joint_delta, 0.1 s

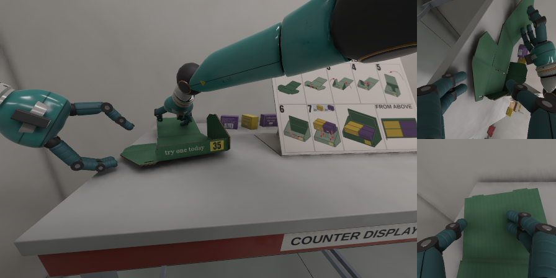R joints 104 9 -79 46 -128 31 -36, 705 215 55, 65 51 -56, 51 -84 -17, 66, tips 0 -42 146, 12 41 147, -12 41 147. L joints 9 78 0 135 -116 36 14, 449 239 54, 63 -53 -57, 48 -32 82, 66, tips 0 42 146, 12 -41 146, -12 -41 147. Torso joints 430. Base. Head 7 19. Camera 195 11 158, 94 11 -32, 12 -99 0

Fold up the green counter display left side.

R498498499497500497499504t500498500i500502500m500502500 L500500499500500500500501t500500500i500499500m500500500 B500500500
